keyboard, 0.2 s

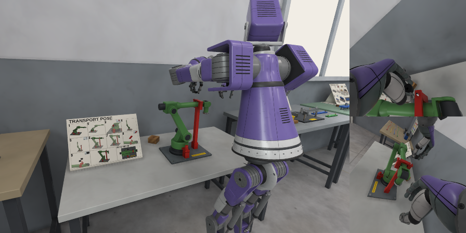R 385 222 1302, 3 100 0, -100 3 -1, 41, tips 15 19 124, 24 75 125, 6 75 126, -10 40 66. L 155 185 1252, -4 100 0, 76 3 -64, 20, tips 14 -28 124, 24 -61 126, 5 -64 125, -10 -43 56. Base. Camera 614, 1 29 96, 100 -4 0

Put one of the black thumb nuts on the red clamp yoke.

R> d1 L> i1 q21 x15 thumb 1 -3 -1 index -1 1 -1
